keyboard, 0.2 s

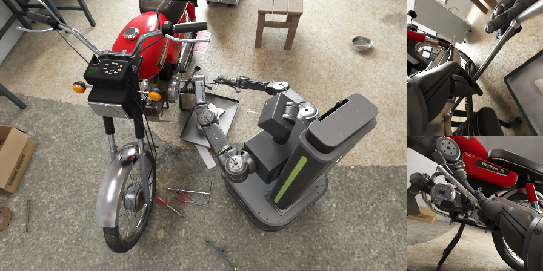R -39 1313 1071, -88 44 -20, -48 -81 34, 0, tips 50 84 64, 19 39 47, 4 37 44, -11 36 40, -24 35 42. L -133 1294 1074, -28 95 12, -17 7 -98, 0, tips 11 -46 99, 17 -25 96, 6 -38 50, -8 -36 47, -19 -35 43. Base. Camera 1551, -7 88 47, 100 7 0

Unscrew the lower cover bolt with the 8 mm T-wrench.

R> d1 w5 i8 l2 little -1 -1 -1
